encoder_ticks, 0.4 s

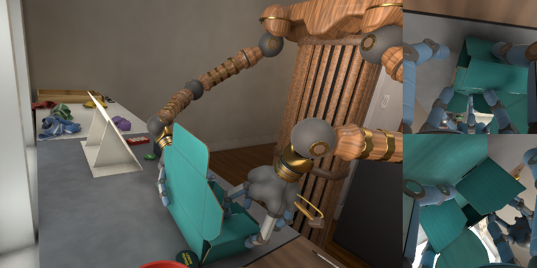R joints 39 54 -95 78 110 -54 -78, 667 51 917, -12 81 -57, -9 57 82, 83, tips 0 -42 179, 110 0 179, 0 60 179, -106 3 179. L joints 68 62 -98 103 76 -74 -92, 631 269 943, 5 -36 -93, 61 75 -26, 95, tips 0 59 180, 55 0 179, 0 -55 179, -56 -7 179. Torso joints 477. Base. Camera 1061 598 1323, -57 -77 -29, -82 56 11
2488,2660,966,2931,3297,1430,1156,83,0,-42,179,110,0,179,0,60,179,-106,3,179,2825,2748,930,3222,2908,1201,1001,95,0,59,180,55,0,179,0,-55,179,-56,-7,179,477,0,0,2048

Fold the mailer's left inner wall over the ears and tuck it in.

2518,2654,947,2970,3267,1473,1207,82,0,-42,179,109,0,179,0,60,179,-104,4,179,2826,2748,930,3223,2908,1201,1003,80,0,54,178,55,0,179,0,-55,179,-54,0,179,477,0,0,2048
